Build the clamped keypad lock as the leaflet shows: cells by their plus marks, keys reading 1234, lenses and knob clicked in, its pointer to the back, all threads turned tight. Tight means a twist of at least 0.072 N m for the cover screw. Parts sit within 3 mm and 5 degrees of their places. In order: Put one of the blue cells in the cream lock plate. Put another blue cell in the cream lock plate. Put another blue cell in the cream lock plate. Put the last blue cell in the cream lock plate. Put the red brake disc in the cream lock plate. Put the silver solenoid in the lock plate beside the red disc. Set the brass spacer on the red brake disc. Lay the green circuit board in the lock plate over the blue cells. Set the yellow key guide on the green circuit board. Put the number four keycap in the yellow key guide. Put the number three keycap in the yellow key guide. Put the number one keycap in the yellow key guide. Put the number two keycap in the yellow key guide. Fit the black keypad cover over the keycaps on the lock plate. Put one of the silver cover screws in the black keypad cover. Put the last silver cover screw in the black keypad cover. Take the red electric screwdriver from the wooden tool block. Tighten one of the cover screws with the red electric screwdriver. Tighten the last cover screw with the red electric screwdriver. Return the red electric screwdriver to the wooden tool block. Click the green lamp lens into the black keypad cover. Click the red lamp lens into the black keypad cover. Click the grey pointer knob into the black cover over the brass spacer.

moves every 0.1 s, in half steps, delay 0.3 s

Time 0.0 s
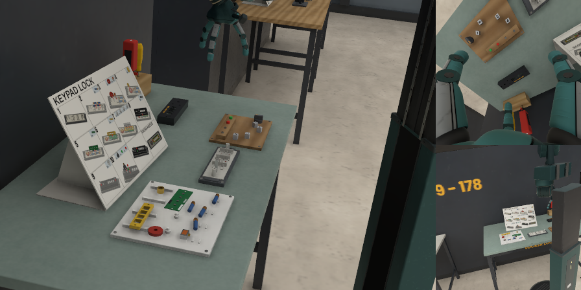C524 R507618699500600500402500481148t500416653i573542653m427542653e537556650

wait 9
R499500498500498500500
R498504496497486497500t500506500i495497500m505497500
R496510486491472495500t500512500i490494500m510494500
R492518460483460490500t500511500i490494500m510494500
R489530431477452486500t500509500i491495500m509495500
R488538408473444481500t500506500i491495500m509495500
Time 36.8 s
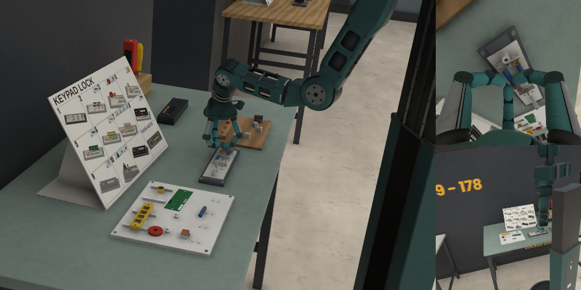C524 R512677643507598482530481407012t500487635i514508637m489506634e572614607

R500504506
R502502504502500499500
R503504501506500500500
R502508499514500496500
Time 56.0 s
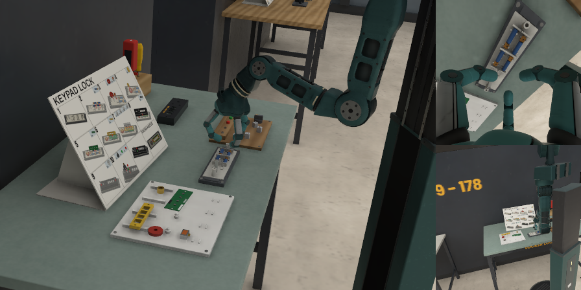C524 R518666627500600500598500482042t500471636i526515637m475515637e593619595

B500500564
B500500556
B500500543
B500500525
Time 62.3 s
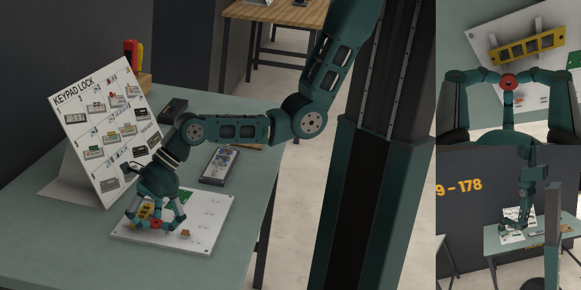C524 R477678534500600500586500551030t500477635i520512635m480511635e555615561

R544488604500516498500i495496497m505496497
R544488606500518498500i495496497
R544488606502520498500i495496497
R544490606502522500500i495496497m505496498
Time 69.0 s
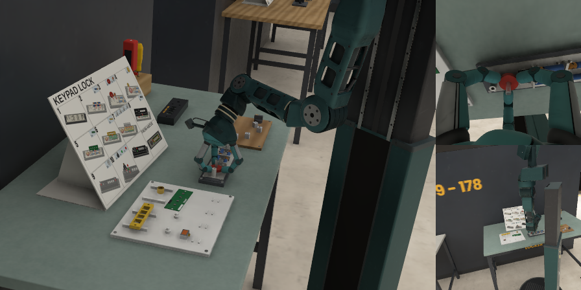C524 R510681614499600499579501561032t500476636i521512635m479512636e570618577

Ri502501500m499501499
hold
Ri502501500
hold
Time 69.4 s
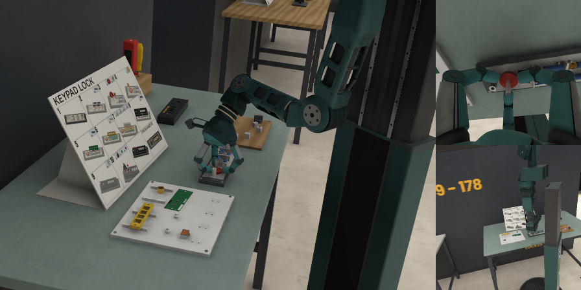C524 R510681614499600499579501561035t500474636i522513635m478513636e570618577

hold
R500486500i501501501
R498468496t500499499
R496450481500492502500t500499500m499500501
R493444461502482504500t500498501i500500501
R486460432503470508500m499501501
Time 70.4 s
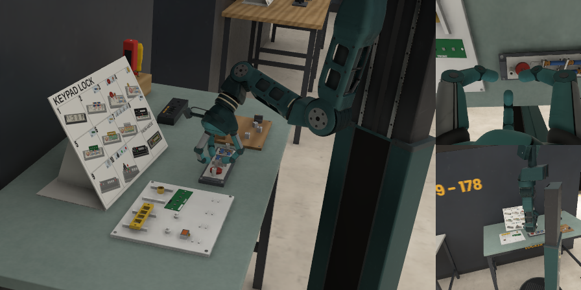C524 R508670604495600501568503573039t500472636i524514636m476514636e572618574

R473502386509446513500
R471502384511448513500
R473502384512450514500
R473502384512452514500
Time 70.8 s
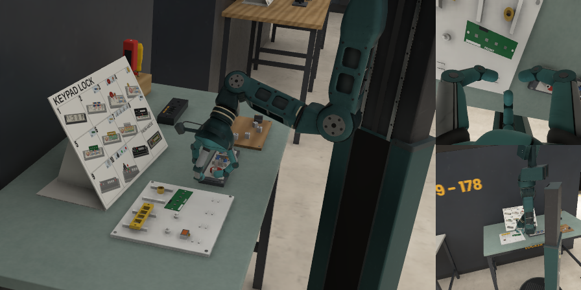C524 R502670580484599504536502593040t500472636i524514636m476514636e577619568

R471502384514452514500
R473502386515456512500
R474502394513460512500
R478504413511468509500
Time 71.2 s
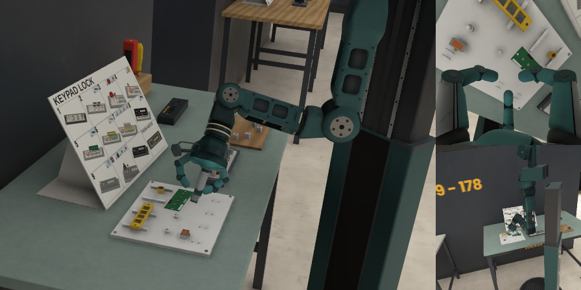C524 R496670555474596506501494600040t500472636i524514636m476514636e578619568

R483506436507478507500
R490518465504488504500
R495528487
R498520498
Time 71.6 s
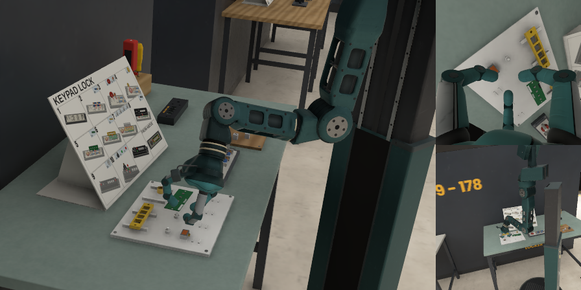C524 R491671535465593508476482595040t500472636i524514636m476514636e571618566

hold
R500500500
hold
hold
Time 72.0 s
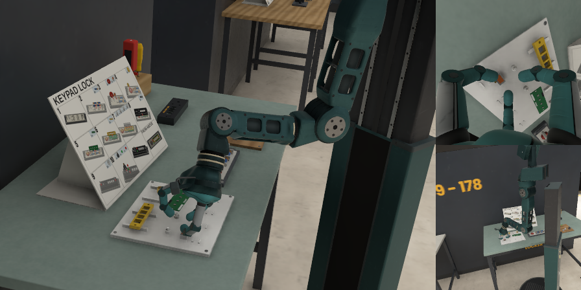C524 R490675532463593508473481594040t500472636i524514636m476514636e569618565

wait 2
R502518500
R502534500500498500500
R502536500
R500526500
R500516500
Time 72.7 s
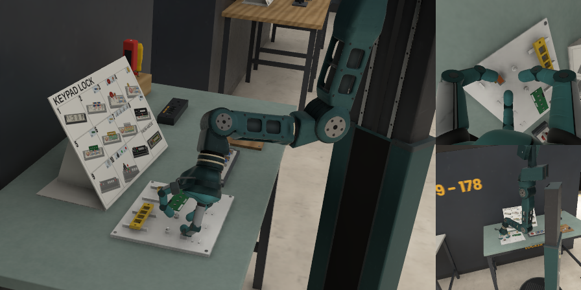C524 R490676532463593508473481595040t500472636i524514636m476514636e569618565

hold
hold
Rt500503500i498499500m502499500
Rt500505500i496498500m504498500
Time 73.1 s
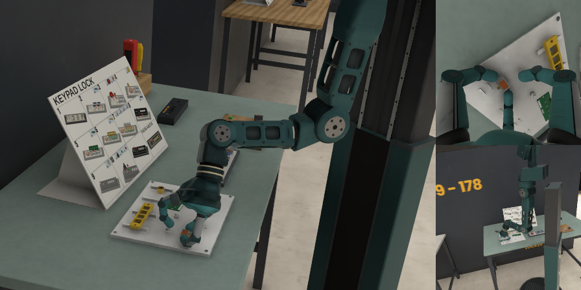C524 R490682532463593508472481594040t500472636i524514636m476514636e569618565

Rt500505500
Rt500504500i496498500m504498500
Rt500503500i496498500m504498500
Rt500499500i499500500m501499500
Rt500500498i498499498m503498497
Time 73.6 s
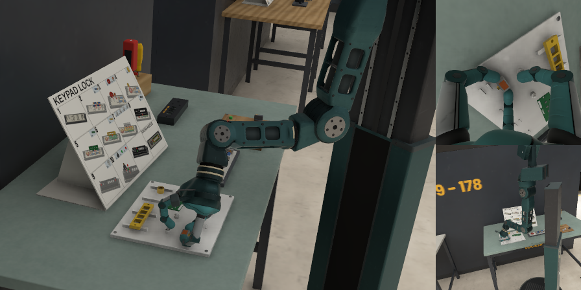C524 R490682532463593507472481594033t500476636i521512636m479512636e569618565

Rt500502497i497498497m505497496
hold
Rt500505498i496498498m505497498
Ri498499500
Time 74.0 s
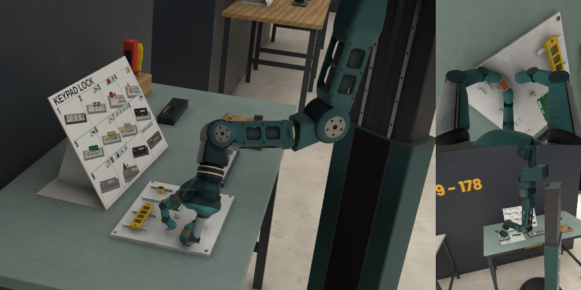C524 R490682532463593507472481594029t500476636i519511636m480511636e569618565

hold
hold
R500490502
R501480506500502498500
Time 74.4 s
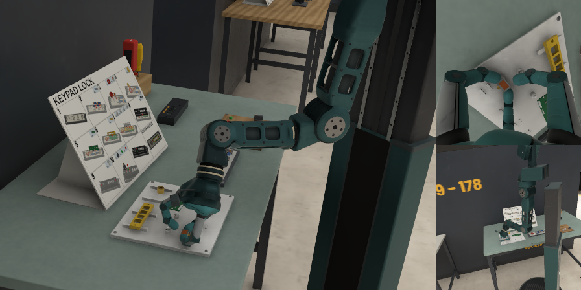C524 R490682532463593507472481594026t500476636i515509633m480511636e569618565

R505470523498510496500
R511464544498520496500
R518470573497532494500
R523480595495542491500
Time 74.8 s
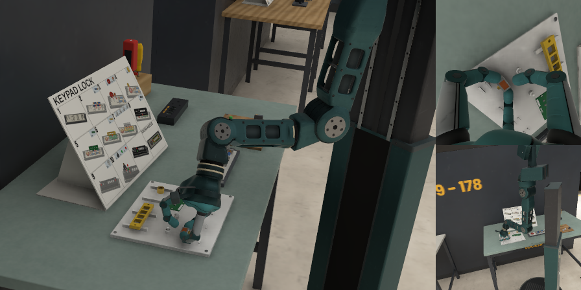C524 R490680533464593508473482594026t500477636i515508634m480511636e569618565

R526486608495550489500
R527486612497556492500
R527486614499560492500
R527488614501560494500
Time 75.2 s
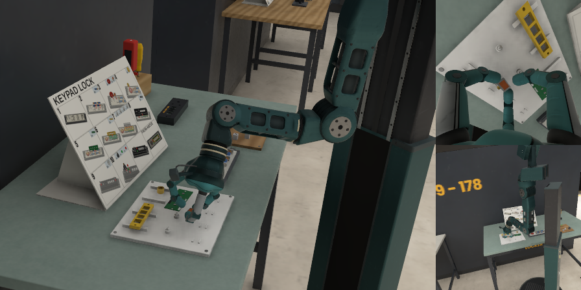C524 R494674547470595512493485599026t500477636i515508634m480511636e575619567

R525486614502562496500
R527486614504564496500
R527486616506564497500
R525486616508562499500
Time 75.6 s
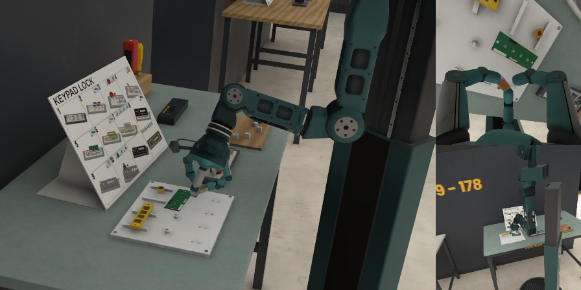C524 R500671571482597519533488594026t500477636i515508634m480511636e581619568

R525486614510562501500
R525486614512562501500
R523488609514556502500
R522496599514550502500t500503499m506496497
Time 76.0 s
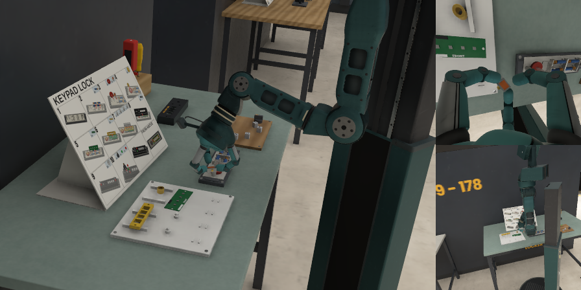C524 R506668595495596527570485569026t500477636i515508634m480511636e582619567

R515518574512536501500
R508538547508524501500
R505540523
R501530508
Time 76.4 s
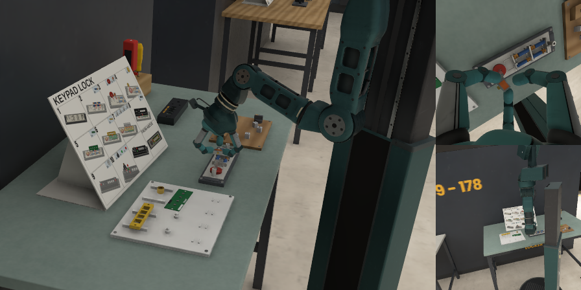C524 R512666618506594534592482534026t500477636i515508634m480511636e579619568

R500516502502500500500t500504498m505496497
R500506500m505496497
Rm505496496
Rm505496496
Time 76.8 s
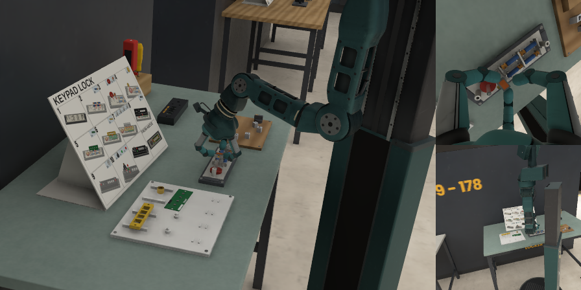C524 R513673624509593536595481524026t500476637i515508634m481511637e578619569

Rm505496496
Rm505496497
Rm505496497
Rm505496497
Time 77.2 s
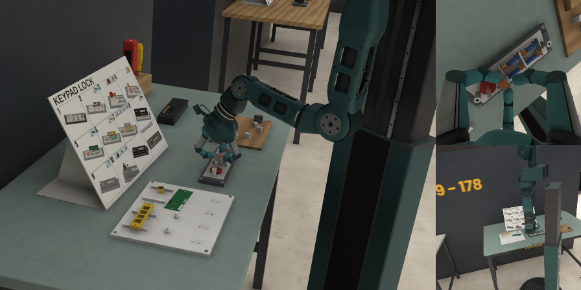C524 R513674624509593536595481523026t500476637i515508634m481511636e578619569

Rm505495497
Rm504495497
Rm504495497
R500506500502500500500m504495496
R500514500504500502500m504495496
R500522498m504495497
R500524498504498502500m504495497
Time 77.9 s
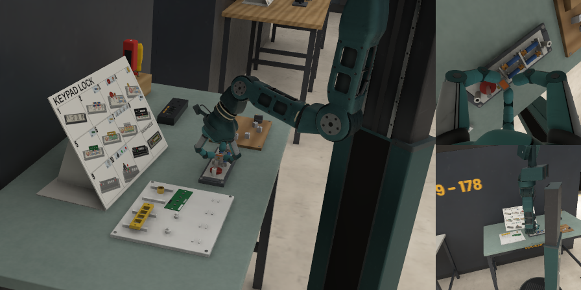C524 R513674624509593536595481523026t500476637i515508634m481511637e578619569

R498522498m504495497
R498518500m504495497
Rm504495497
R500502500m504495497
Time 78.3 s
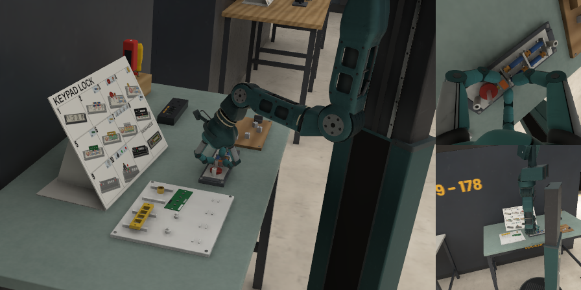C524 R513679624508592539595482523026t500476637i515508634m481511636e579619568

Rm504495497
Rm504495497
Rm504495497
Rm504495497
Rt500503499m503496498
Rt500501499m501499499
Rt500499500m499500500
Rt500498500i501501500m499501500
Rt500498500i502501500m498501500
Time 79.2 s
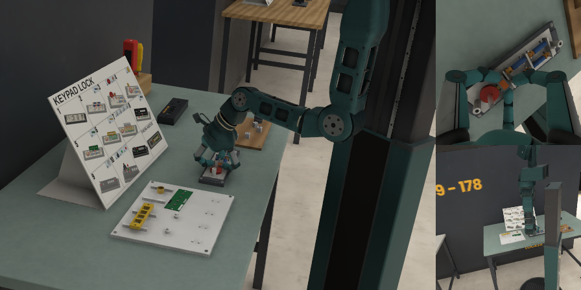C524 R513680624508592539596482524026t500476637i515508634m481511636e579619568

Rt500497500i503502500m497502500
Rt500496500i503502500m496502500
hold
Rt500497500m497502500
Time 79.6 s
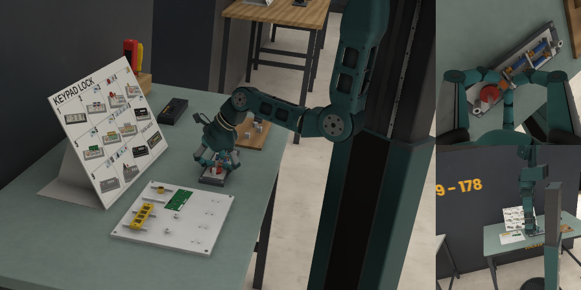C524 R513680624508592539596482524029t500475636i516509634m479512636e579619568

Rt500501500i503502501m499500501
Ri504502501
Ri504502502m501499500
Rt500501500
hold
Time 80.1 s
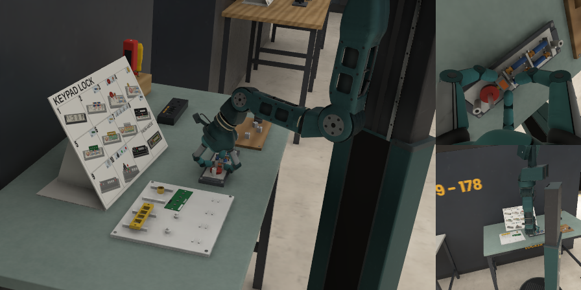C524 R513680624508592539595482524036t500471636i519511634m476514636e579619568

hold
R500486500
R498470498t500503500i498499501m502499500
R491452491t500503499i497498499m503498499
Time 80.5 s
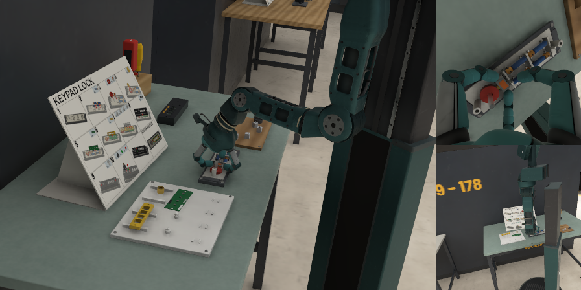C524 R513680624508592539596482524037t500473636i522513636m477514636e579619568

R481442478498500500500t500509495i489493493m512493493
R463456457494502499500t500501499i498499499m502499499
R445482439492502499500t500506497i491495495m509495495
R432500426492502501500t500497503i505503504m496503504
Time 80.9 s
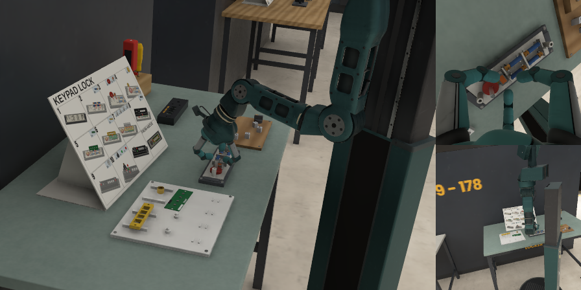C524 R511673623507592539596482524032t500475636i520512636m479512636e579619568

R425506419492502501500
R423506416490504501500
R423504416490504501500
R427504417490506503500
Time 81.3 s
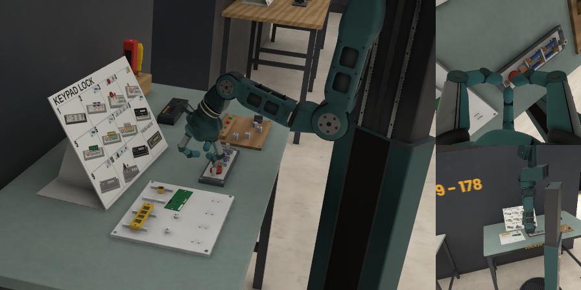C524 R500669609508594534596483523022t500479635i516509634m484509634e574619570

R431506421492508503500
R445508439494506503500
R461510457494504501500
R481518476496502502500
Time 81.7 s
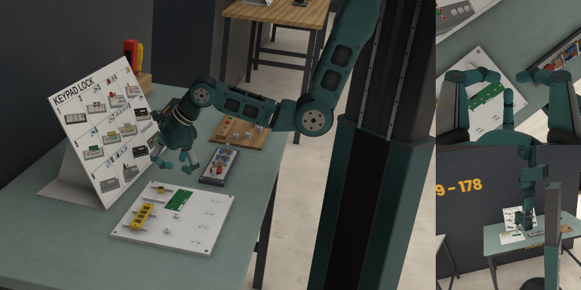C524 R484671591509596528597485520030t500476636i520512636m480511636e563617570

R491526491498502502500
R500520498
hold
hold
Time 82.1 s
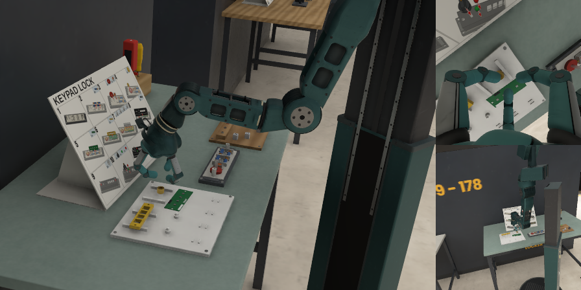C524 R476674583509596525597487518030t500476636i520512636m480512636e555615569

hold
hold
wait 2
R498520502
R496536502
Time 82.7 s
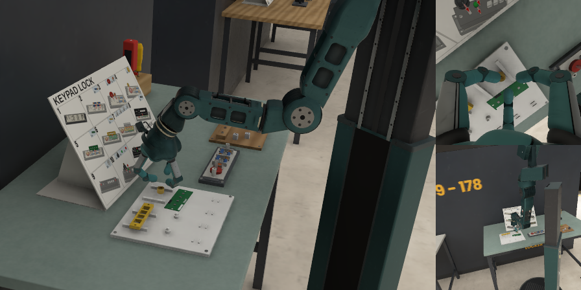C524 R476676583508597524598487517030t500476636i520512636m480512636e555615569

R498536502
R498524500
R500512500
hold
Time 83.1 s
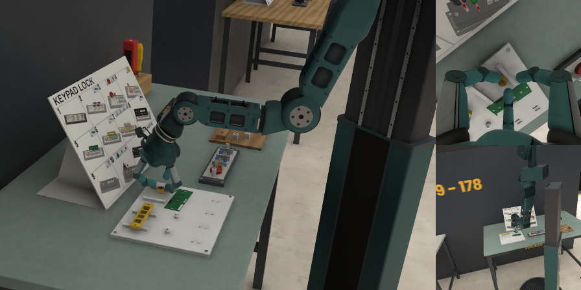C524 R476680583509597524598487517030t500476636i520512636m480512636e554615569

hold
Rt500504500i498499500m502499500
Rt500506500i496498500m504498500
hold
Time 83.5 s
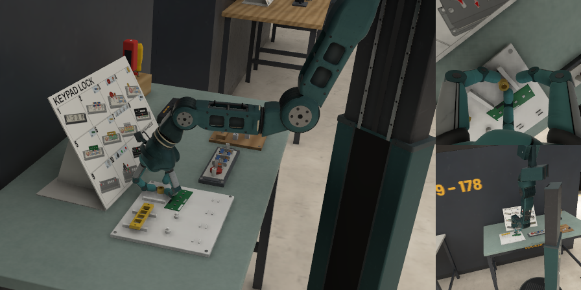C524 R476683584509597524598487517030t500476636i520512636m480512636e553615569

Rt500504500i496498500m504498500
Rt500503500i496498500m504498500
Rt500500499i498499499m502499499
Rm502499498
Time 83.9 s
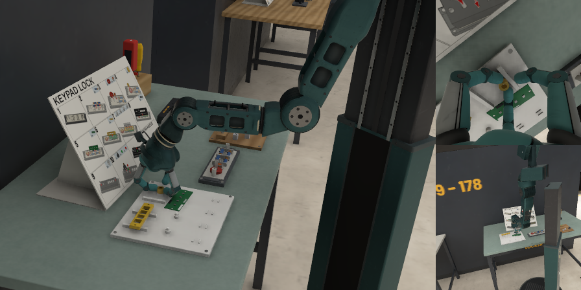C524 R476683583508597524598487518022t500481636i517510636m483510636e553615569

Rt500502498i498499498m504498497
Ri498499499m503498498
Rm503498499
hold
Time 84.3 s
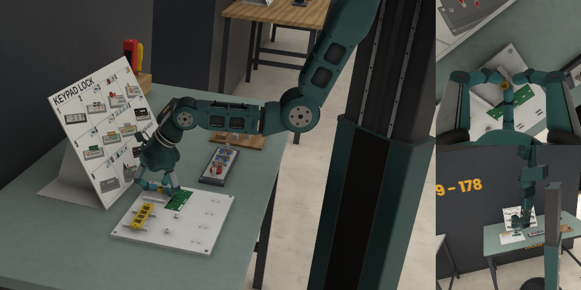C524 R476683583508597524598487518020t500481636i514508635m484509636e553615569

R500500500
R496500500
R492500499
R484500496
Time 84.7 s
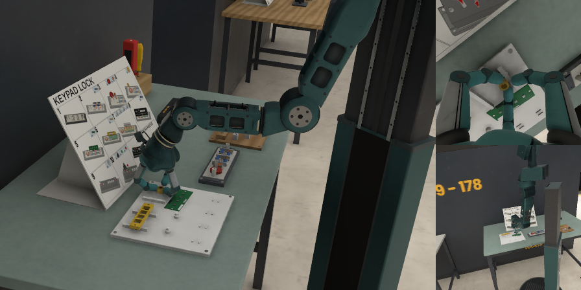C524 R476683583508597524598487518018t500481636i513507634m484509637e554615569

R481500494
R479500493
R481500494
R484500496
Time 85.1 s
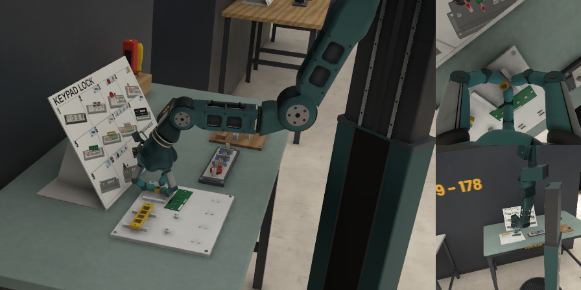C524 R474683583509597524598487518018t500482636i513507634m484509637e552614569

R490500497
R494500499
hold
hold
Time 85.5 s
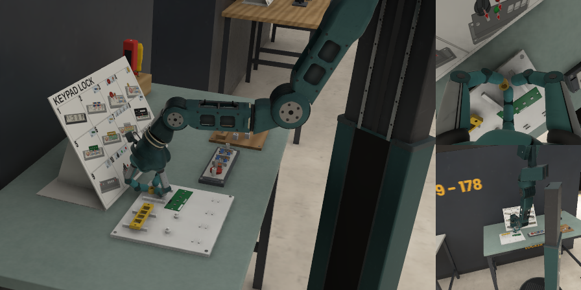C524 R470683582509597524598487517018t500482636i513507634m484509637e548613569

hold
Rt500501500m502499499
Rt500501500m501500500
Rt500499500i501501500m499501500
R500500500t500498500i502501500m498501500
Rt500497500i503502500m497502500
Rt500497500i503502500m497502500
Rt500497500i505503501m497502500
hold
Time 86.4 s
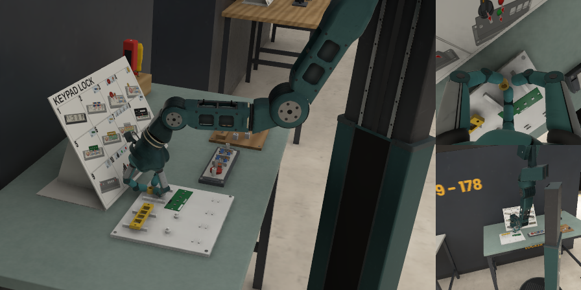C524 R469683582508597524598487518020t500481637i513508634m483510637e547613569

Ri504502502
hold
hold
hold
